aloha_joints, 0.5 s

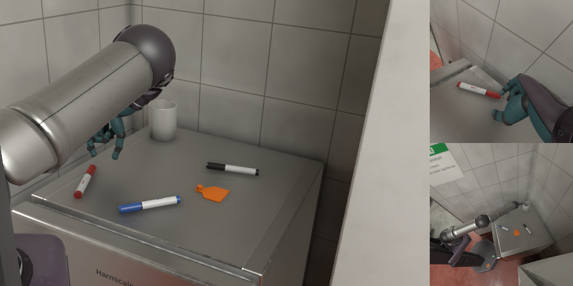R joints 47 76 43 44 -4 79 -83, 605 -218 55, -22 12 -97, 50 87 -1, 23, tips 15 20 125, 15 73 125, 7 43 74, -10 40 66, -22 39 60. Torso joints 719. Camera -390 -108 543, 84 -34 -42, -34 -94 6
[0.827, 1.328, 0.743, 0.775, -0.075, 1.381, -1.455, 0.24, 0.015, 0.020, 0.125, 0.015, 0.073, 0.125, 0.007, 0.043, 0.074, -0.010, 0.040, 0.066, -0.022, 0.039, 0.060, 0.719]

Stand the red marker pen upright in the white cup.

[0.714, 1.402, 0.740, 0.627, -0.099, 1.542, -1.505, 0.24, 0.015, 0.020, 0.125, 0.015, 0.073, 0.125, 0.007, 0.044, 0.073, -0.010, 0.040, 0.066, -0.021, 0.039, 0.060, 0.719]
